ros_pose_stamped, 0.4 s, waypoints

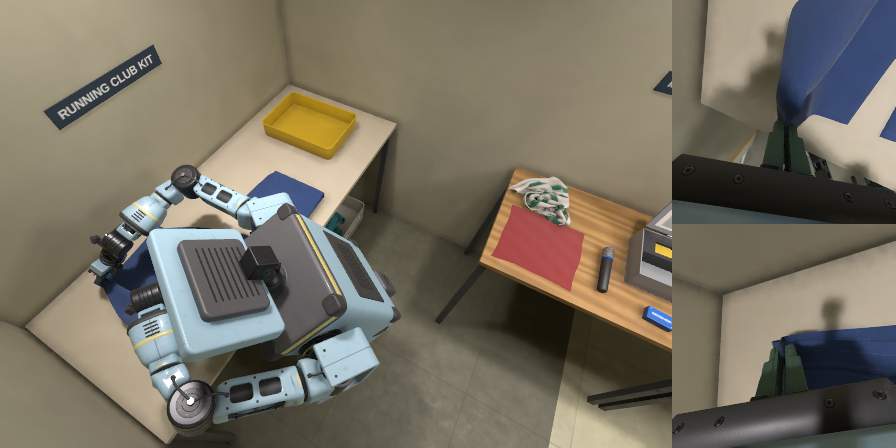R 678 -439 77, 65 -6 -76, -59 -67 -45, 6. L 460 -72 156, 11 18 -98, -74 -64 -20, 4. Base. Camera 143 403 1204, -25 -50 -83, -90 44 0
right_pose: {position: {x: 0.6780, y: -0.4391, z: 0.0771}, orientation: {x: -0.854, y: 0.388, z: -0.327, w: 0.115}}
right_gripper: {position: 0.0062}
left_pose: {position: {x: 0.4604, y: -0.0725, z: 0.1561}, orientation: {x: -0.906, y: 0.410, z: -0.014, w: 0.105}}
left_gripper: {position: 0.0038}
base: {forward: 0.0000, left: 0.0000, turn_left: 0.000}

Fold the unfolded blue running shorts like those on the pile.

right_pose: {position: {x: 0.6768, y: -0.4417, z: 0.0792}, orientation: {x: -0.851, y: 0.385, z: -0.334, w: 0.125}}
right_gripper: {position: 0.0069}
left_pose: {position: {x: 0.4558, y: -0.0771, z: 0.1602}, orientation: {x: -0.906, y: 0.409, z: -0.017, w: 0.112}}
left_gripper: {position: 0.0000}
base: {forward: 0.0001, left: 0.0000, turn_left: 0.000}
